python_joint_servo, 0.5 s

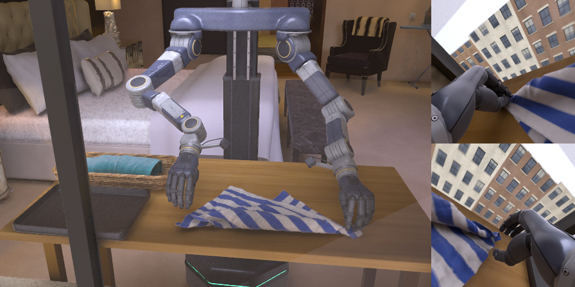R joints 19 65 -94 63 9 -46 80, 701 -79 62, 36 0 -93, 93 -1 36, 41, tips 15 19 124, 21 74 125, 4 75 125, -12 74 121, -28 77 109. L joints 48 47 -69 55 7 -21 49, 705 365 27, 46 0 -89, -86 -27 -44, 0, tips 14 -40 124, 24 -48 125, 4 -50 126, -13 -47 121, -28 -49 109. Torso joints 570. Base. Camera 1648 150 617, -92 -14 -36, -15 99 -1
right.servo_j([0.336, 1.137, -1.648, 1.093, 0.155, -0.810, 1.405])
right.gripper.move(0.041)
right.move_thumb(0.015, 0.019, 0.124)
right.move_index(0.021, 0.074, 0.125)
right.move_middle(0.004, 0.075, 0.125)
right.move_ring(-0.012, 0.074, 0.121)
right.move_little(-0.028, 0.077, 0.109)
left.servo_j([0.831, 0.814, -1.197, 0.966, 0.114, -0.366, 0.856])
left.gripper.move(0.000)
left.move_thumb(0.014, -0.040, 0.124)
left.move_index(0.024, -0.048, 0.125)
left.move_middle(0.004, -0.050, 0.126)
left.move_ring(-0.013, -0.047, 0.121)
left.move_little(-0.028, -0.049, 0.109)
torso.move(0.570)
base.move(0.000, 0.000, 0.000)

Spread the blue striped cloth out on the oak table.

right.servo_j([0.287, 1.183, -1.571, 1.350, 0.369, -1.265, 1.440])
right.move_index(0.021, 0.075, 0.126)
left.move_thumb(0.018, -0.069, 0.110)
left.move_index(0.019, -0.033, 0.117)
left.move_middle(0.005, -0.041, 0.121)
left.move_little(-0.027, -0.049, 0.109)
